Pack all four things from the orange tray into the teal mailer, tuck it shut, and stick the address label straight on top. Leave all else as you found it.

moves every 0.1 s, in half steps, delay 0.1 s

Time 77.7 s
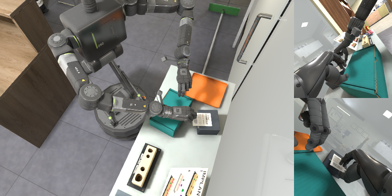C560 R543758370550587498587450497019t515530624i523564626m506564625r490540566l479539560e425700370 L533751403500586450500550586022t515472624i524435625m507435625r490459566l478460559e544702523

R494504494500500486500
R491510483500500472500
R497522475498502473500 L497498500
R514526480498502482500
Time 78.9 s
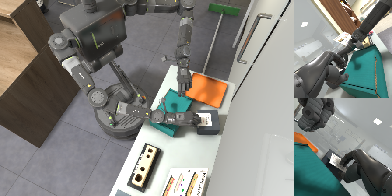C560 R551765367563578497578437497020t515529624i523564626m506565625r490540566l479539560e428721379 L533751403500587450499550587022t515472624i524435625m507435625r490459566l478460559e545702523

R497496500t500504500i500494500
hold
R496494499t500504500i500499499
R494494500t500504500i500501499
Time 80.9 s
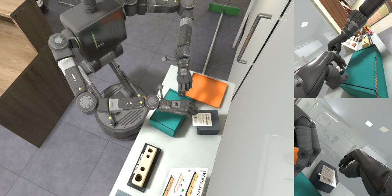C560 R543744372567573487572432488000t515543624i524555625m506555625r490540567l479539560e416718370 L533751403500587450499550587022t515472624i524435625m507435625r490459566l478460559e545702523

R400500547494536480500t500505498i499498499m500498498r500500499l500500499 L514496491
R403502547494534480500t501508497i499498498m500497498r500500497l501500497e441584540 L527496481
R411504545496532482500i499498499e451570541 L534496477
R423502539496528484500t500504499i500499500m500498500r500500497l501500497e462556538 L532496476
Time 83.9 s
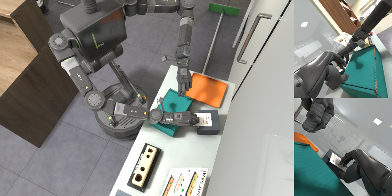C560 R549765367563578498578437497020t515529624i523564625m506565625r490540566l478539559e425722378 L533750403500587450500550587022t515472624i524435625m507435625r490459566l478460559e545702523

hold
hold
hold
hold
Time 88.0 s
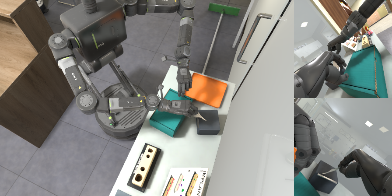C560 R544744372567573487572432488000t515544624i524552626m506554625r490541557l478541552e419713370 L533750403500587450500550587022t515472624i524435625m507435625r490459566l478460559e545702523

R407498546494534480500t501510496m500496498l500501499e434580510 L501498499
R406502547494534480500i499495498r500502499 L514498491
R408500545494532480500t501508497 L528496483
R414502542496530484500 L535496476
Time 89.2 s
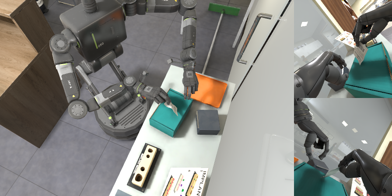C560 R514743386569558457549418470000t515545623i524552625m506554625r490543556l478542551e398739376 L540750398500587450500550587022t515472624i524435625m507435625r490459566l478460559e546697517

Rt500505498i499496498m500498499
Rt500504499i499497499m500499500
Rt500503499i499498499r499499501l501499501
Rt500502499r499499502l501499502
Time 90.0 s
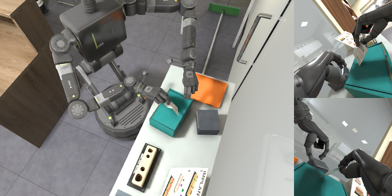C560 R514743386569558457549418470000t515543623i524552625m507554625r490542559l478540553e398739376 L540750398500587450500550587022t515472624i524435625m507435625r490459566l478460559e546697517

R497502503523524486500r500499501
R499500504525526483500r500499501l501500501
R497498503525526483500 L494498494500502500500
R499500501524526481500t500501499r500500501e529524539 L489500486497508500500
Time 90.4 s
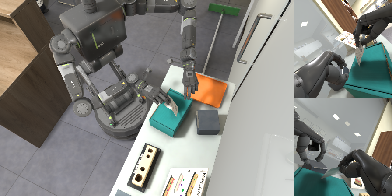C560 R514744386568557455535420452000t514544624i524553626m506554625r490541560l478540555e401745382 L540750399500587450500550587022t515472624i524435625m507435625r490459566l478460559e546697517

R499500501524526484500 L481502476496512501500
R499500501524526484500 L477506472494516500500
R497500503525526483500 L473504468494518500500
R497500503524528481500 L476504468494520500500
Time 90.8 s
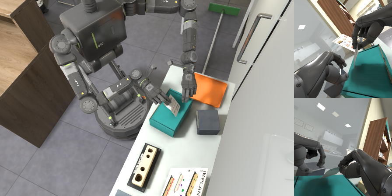C560 R514744386567557453516427434000t514543624i524552626m506554625r490541561l479540555e407749390 L537751394495585448507553585022t515472624i524435625m507435625r490459566l478460559e546696513

R497510503520524486500 L476504468494518500500
R497528503514516491500 L476506468494518500500
R496540501507508496500 L473506468494518500500
R493540501e493508507 L474504466494518500500
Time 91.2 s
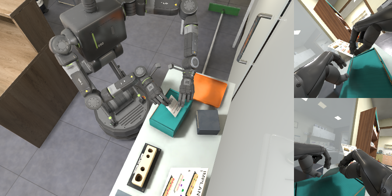C560 R514748387565558450500435424000t514543624i524552626m506554625r490541561l479540555e411753398 L532753387488583446518556581022t515472624i524435625m507435625r490459566l478460559e545694504

R492536503 L476504468496518501500
R490532504 L477504472496516501500
R492524506 L483502480497512500500
R493512504 L491500492
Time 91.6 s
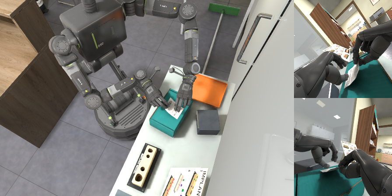C560 R513755387565557450499435424000t514543624i524552626m506554625r490541561l479540555e410755400 L527754381481581445526558577022t515472624i524435625m507435625r490459566l478460559e544693494

hold
hold
hold
R499498499501500499500 L494512497
L493526496
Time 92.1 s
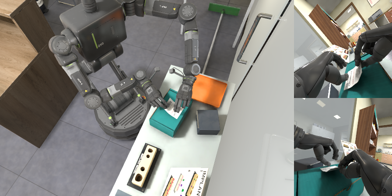C560 R513756388565557450500435424000t514543624i524552626m506554625r490541561l479540555e409756400 L527754381480581445528559576022t515472624i524435625m507435625r490459566l478460559e543693493

L493532496
L497524497
Rm501499499
L497510500500500500500t499504501
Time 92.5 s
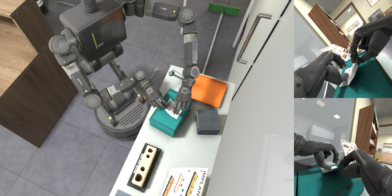C560 R513756387565557450499435424000t514543624i524552626m506554625r490541561l479540555e409756400 L527759380480581445528559576019t516469623i524435625m507435625r490459566l478460559e543697491

L497506500
Lt499507502
R497496500 Lt499509502
Rt500501500 Lt499510502
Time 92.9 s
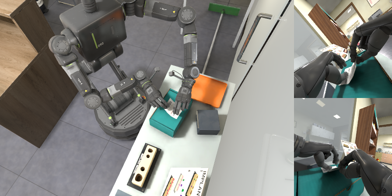C560 R513756388565557450499435424000t514543624i524552626m507554625r490541561l479540555e409756400 L526759380480581445528559576016t515466623i524435625m507435625r490459566l478460559e543697491

R497494497t500501500i500501500m499500500 Lt499511502
R497494494t500499500m500501500 L497508500t499512502
R496494493t500498500i500502500m500502500 Lt499513502
R496496493t500497500i500503500m501503500 L499508501
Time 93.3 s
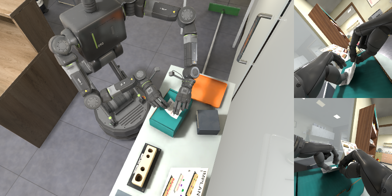C560 R513756387565557450499435424000t515542624i524553626m506555625r490541561l479540555e409756400 L526759380480581444528559576017t515467623i524435625m507435625r490459566l478460559e543697491

R496496493t499498500i500503500m500503500 Lt499514503
R494498492t499491499i500510500m500508500r500500502l500500502 Lt499515503
R493498493t499486499i500512500m500511500r500499503 Lt499515503
R494500494t500485499m500508501r500499503 Lt499516502
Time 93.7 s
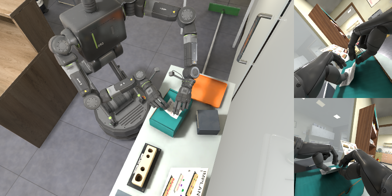C560 R512755386565557451499435424007t515536624i524558625m507559625r490541561l479540556e408755399 L526759380480581444528559576018t515468624i524435625m507435625r490459566l478460559e543697491

R494500497t500488500r500500502l500500502
Rt501492500r500500502 Lt498517502
R496500501
Rt501499500l500499501 Lt498517502
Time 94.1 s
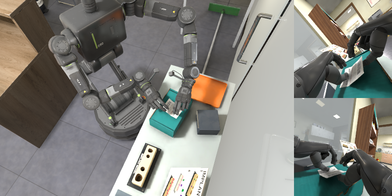C560 R511756385565557450499435424031t514521624i524567625m507567626r490541565l478540558e407755399 L526758380480581444528559576019t515469624i524435625m507435625r490459566l478460559e543697491

Rt501501501
Rt501502501 Lt498518502
Rt501503501
R499498499t501503500 Lt498518502
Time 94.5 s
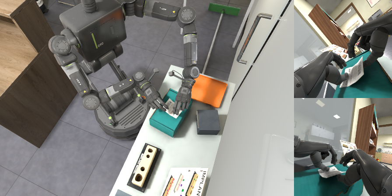C560 R511756385565557450499435424031t515521624i524567625m507567626r490540566l478539559e407756399 L526758380480580444528559576020t515470624i524435625m507435625r490459566l478460559e543697491

Rt501504500l501500500 Lt498519502
Rt500504500
hold
R499498496t499503500 Lt498520502
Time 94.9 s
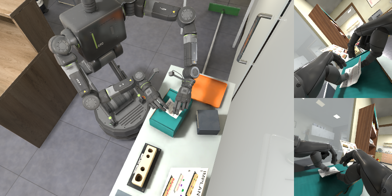C560 R511756385565557451499435424028t517524625i524567625m507567626r490540566l479539559e407756399 L526758380479580444528559576020t515470624i524435625m507435625r490459566l478460559e543697491

Rt498503500
hold
Rt497504499
Lt498520502
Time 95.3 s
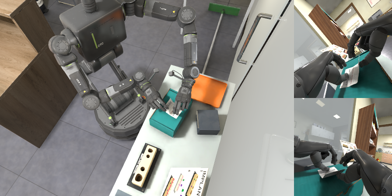C560 R511756385565557450499435424027t517526625i524567625m507567626r490540566l479539559e407755399 L526758380479580444528560575021t515471624i524435625m507435625r490459566l478460559e543697491

hold
Rt498502499
hold
Rt500499500 Lt497520502
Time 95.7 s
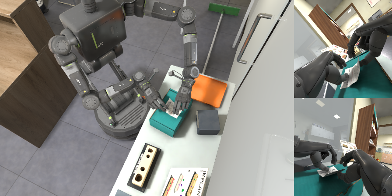C560 R511756385565557450499435424024t515528624i524567625m507567626r490540566l479539559e407755399 L526758380479580444528560575021t515471624i524435625m507435625r490459566l478460559e543697491

Rt501498501
R499498501501500501500
R497500503503500506500
R494500503506500508500 Lt498519501
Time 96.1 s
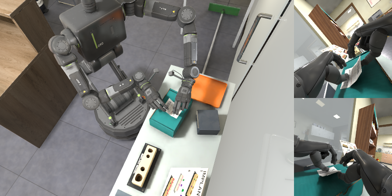C560 R511756385565558450499435424025t515527625i524567626m507567626r490540566l479539559e407755399 L526758380479580444528560575022t515472625i524435625m507435625r490459566l478460559e543697491

R493500504506500511500
R492500506507500513500
R487502507507500513500e501498496
R483500509507500513500
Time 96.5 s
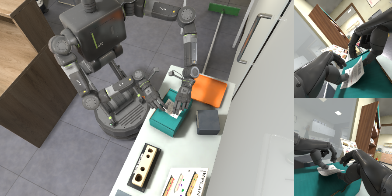C560 R509756386560565453504439421025t515527625i524567626m507567626r490540566l479539559e407756399 L526758380479580444528559576022t515471624i524435625m507435625r490459566l478460559e543697491

R479500510506500511500
R485500510506500508500
R490500504
hold
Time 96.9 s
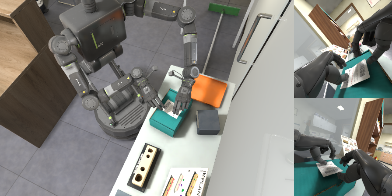C560 R506757388556571456508443418025t515527625i524567625m507567626r490540566l479539559e406756399 L526758380479580444528559576021t515471624i524435625m507435625r490459566l478460559e543697491

hold
Lt497519501
hold
hold
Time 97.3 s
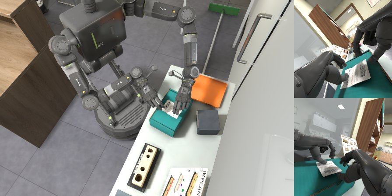C560 R506757388555571456508443418025t515527625i524567625m507567626r490540566l479539559e406756399 L526758380479580444528559576021t515471624i524435625m507435625r490459566l478460559e543697491

R501500501
Lt497518502
hold
hold
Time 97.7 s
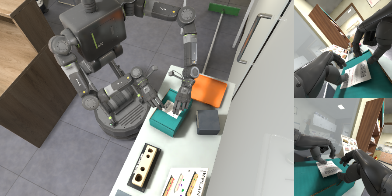C560 R506757388555571456508443418025t515527625i524567626m507567626r490540566l479539559e407756399 L526758380479580444528559576022t515471624i524435625m507435625r490459566l478460559e543697491

R479488504499498501500 L501498504
R458476506497494503500 L497482506
R443464486492484509500e444486451 L478482517t498517501
R443458461489474514500e429466424 L458496526t499510500
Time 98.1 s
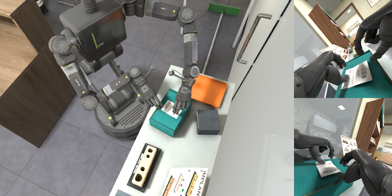C560 R501754389556571457511442419025t515527625i524567625m507567626r490540566l479539559e401755395 L526756380480581445528559576032t513482626i524435625m507435625r490459566l478460559e543695493

R449456441485468519500 L462516522t501502500
R453462437485466519500 L480528511t502499500
R458468434483466520500 L492528503t504498500
R463474432483466520500 L497522500t504500500
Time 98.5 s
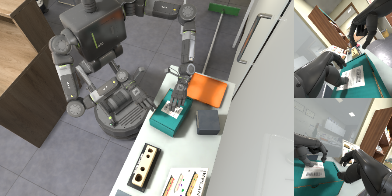C560 R493747380556573461532437429025t515527625i524567625m507567626r490540566l479539559e389748383 L521757384480581445528559576029t511479625i524435625m507435625r490459566l478460559e544698496

R466474432483466520500e416416434 Lt504503501
R466476432486466520500 L494512497t505503501
R466474435487468518500 L494496497t504503501
R468476441487470516500 L492480503t503505502
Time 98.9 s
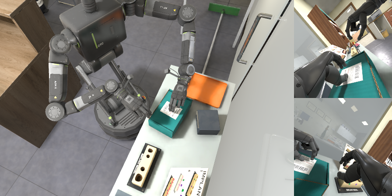C560 R486743367554577465556437446025t515527625i524567625m507567626r490540566l479539559e372733370 L521758384480581445528559576022t514472624i524435625m507435625r490459566l478460559e544699496

R478482465490480510500 L468480519
R490490487 L445490533
L454512533t499496499
L482526516t498495499
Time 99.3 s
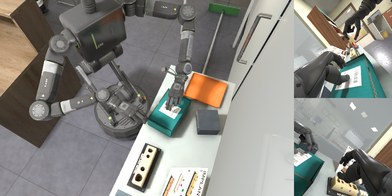C560 R481740359552579468567439459025t515527625i524567625m507567626r490540566l479539559e362722366 L515756386480581445528558576027t517477626i524435625m507435625r490459566l478460559e544699500

L499522501
L500514497
hold
L500504500t498505501
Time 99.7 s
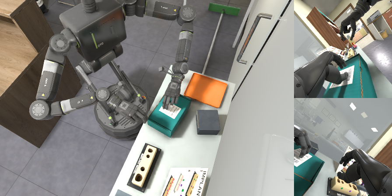C560 R481739360552579468567438459025t515527625i524567625m507567626r490540566l479539559e362722366 L513759388480581445528559576018t516467624i524435625m507435625r490459566l478460559e544703502

L500486500t498507501
L501466501t498508501
L507446507
L514438517500498500500t500501500
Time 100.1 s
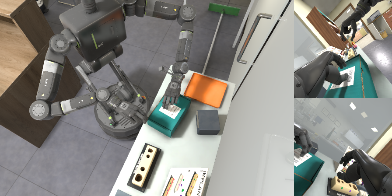C560 R481740359552579468567439459025t515527625i524567625m507567626r490540566l479539559e362722366 L513757388480581445528559576023t515472624i524435625m507435625r490459566l478460559e544701502

L533442535501490499500t501498500
L549450551503484500500
L559460563506480500500
L561464566506480500500
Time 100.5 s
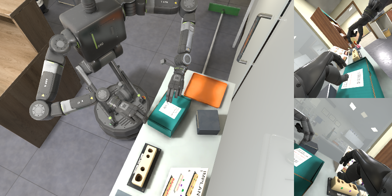C560 R481740359552579468567438459025t515527625i524567626m507567626r490540566l479539559e362722366 L521745395484582445522558579022t515472624i524435625m507435625r490459566l478460559e546691514

L563466567506478500500
L560468565504478499500
L553470558504480499500
L544474549504484499500
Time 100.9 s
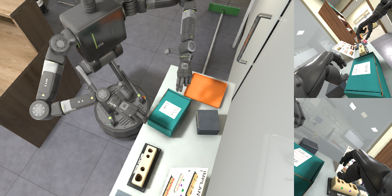C560 R481740359552579468567438459025t515527625i524567625m507567626r490540566l479539559e362722366 L532740406492583446511555583022t515472624i524435625m507435625r490459566l478460559e545686525

L526484531
L510492513503496500500
hold
hold
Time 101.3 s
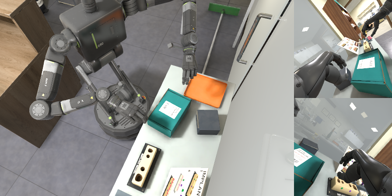C560 R481740360552579468567438459025t515527625i524567625m507567626r490540566l479539559e362722366 L538737413496585447505553584022t515472624i524435625m507435625r490459566l478460559e544681532

hold
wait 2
R497498503 L500500500
hold
hold
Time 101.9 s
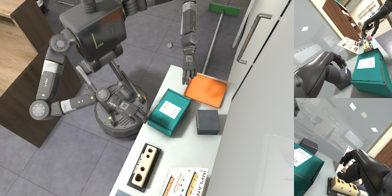C560 R481740360552579468567438459025t515527625i524567625m507567626r490540566l479539559e362722366 L538737413496585447505553585022t515472624i524435625m507435625r490459566l478460559e544681531

hold
L487508476510510496500t500503500i500497500m499497500
L480520452520520494500t500507500i500492500m499492500
L475524434527528490500
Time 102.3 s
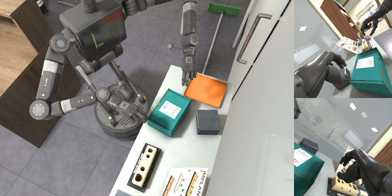C560 R481739360552579467567438459025t515527625i524567625m507567626r490540566l479539559e362722366 L537738411495587450510550586025t515474624i524433625m506433625r490459566l478460559e544679529

L477528432530528490500
R497498500 L474526432530528490500e463428349
L473526434530526490500e462464365
L470528437530528490500e461490374
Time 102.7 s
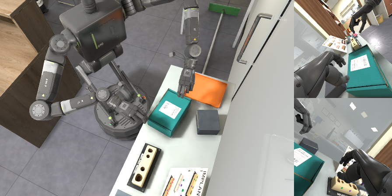C560 R481740359552579468567439459025t515527625i524567625m507567626r490540566l479539559e362722366 L532745396494596472532529590037t515479624i524427625m506427625r490459566l478460559e538660493

L471528435530528490500e458506383
L473532437528526491500e455522386
L474534438527524493500e457538396
L480546455520520494500e468550421
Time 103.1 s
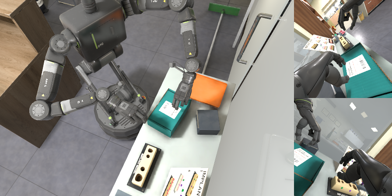C560 R481740360552579468567439459025t515527625i524567625m507567626r490540566l479539559e362722366 L527751386496599490548511587037t515479624i524427625m506427625r490459566l478460559e532661476

L488554475511512494500e491562455
L497550492e504554482
L501534499500500500500e506536494
L501516501e506524503
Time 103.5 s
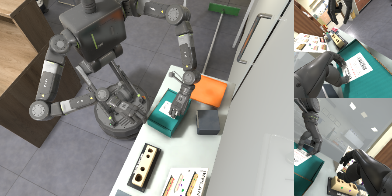C560 R481740359552579468567439459025t515527625i524567625m507567626r490540566l479539559e362722366 L525760380499600498554502584037t515479624i524427625m506427625r490459566l478460559e528672465

L499514504e507518507
hold
L499512504
L500498506t499500500
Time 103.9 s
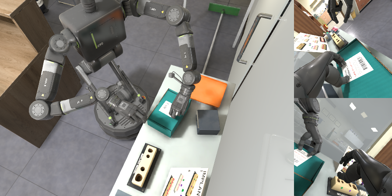C560 R481739360552579468567438459025t515527625i524567625m507567626r490540566l479539559e362722366 L525760380499600498554502584037t516479624i524427625m506427625r490459566l478460559e529674465

L494484509e510492518
L473484521e516484530
L452490534e522484538
L456510530e519502530
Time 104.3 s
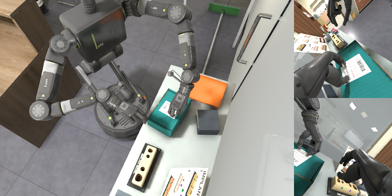C560 R481740359552579468567439459025t515527625i524567625m507567626r490540566l479539559e362723366 L521759384498600498554502584037t515479624i524427625m506427625r490459566l478460559e531671469

L480518514e514520514
L497522503e506526500
L503514500e501514499
Le501512499
